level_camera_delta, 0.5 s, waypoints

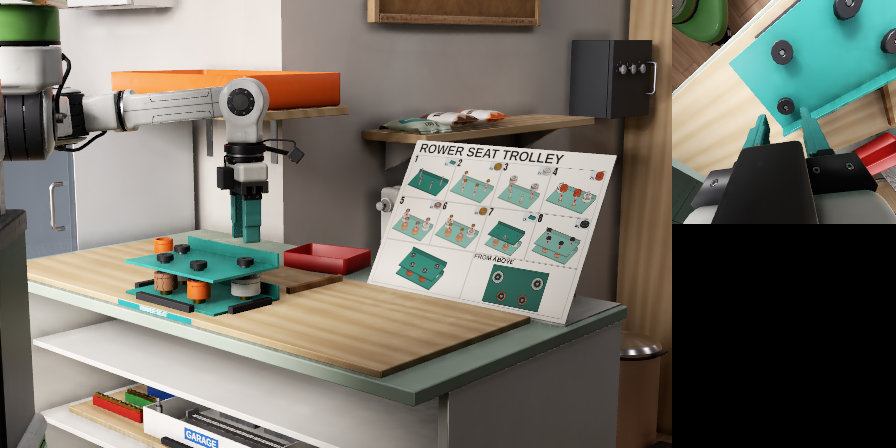R -154 316 1707, 0 100 0, -41 0 91, 45. Base. Camera 449, 0 17 98, 100 0 0

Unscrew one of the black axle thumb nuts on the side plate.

R498545502500499500500
